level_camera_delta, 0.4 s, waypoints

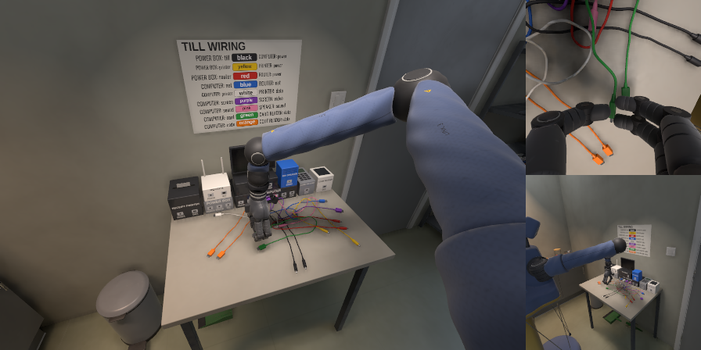R -23 646 580, -3 100 -9, 40 -7 -91, 4, tips 0 -15 158, 15 12 161, -15 11 161. Base. Head -17 32. Camera 1500, 0 54 84, 100 0 0

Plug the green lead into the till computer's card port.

R516502467524487511496t500507497i500493497m500494497 B500500500
